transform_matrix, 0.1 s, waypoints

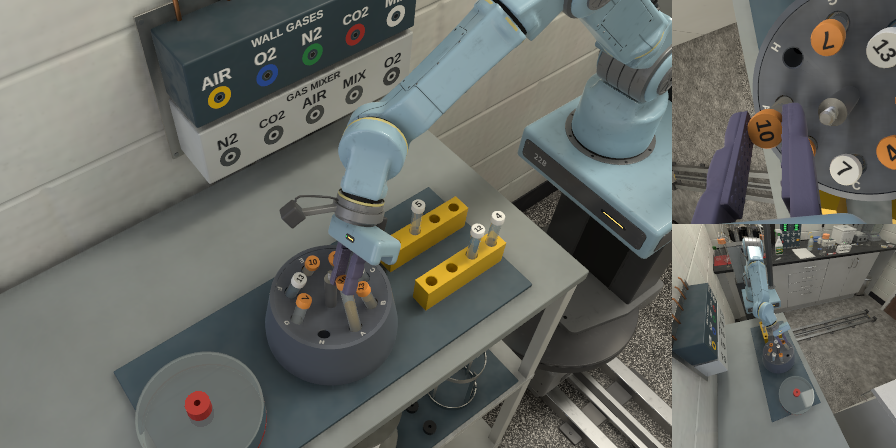R 728 50 168, 51 31 -80, 2 -94 -35, 19. Base. Camera 1033 479 966, -35 -50 -79, -82 58 -1
matrix: 0.858 0.017 0.513 0.728 -0.165 -0.937 0.307 0.050 0.486 -0.348 -0.802 0.168; gripper: 0.019
base: 0.000 0.000 0.000

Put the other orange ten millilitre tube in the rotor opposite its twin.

matrix: 0.860 0.016 0.510 0.727 -0.161 -0.940 0.301 0.062 0.484 -0.341 -0.806 0.135; gripper: 0.000
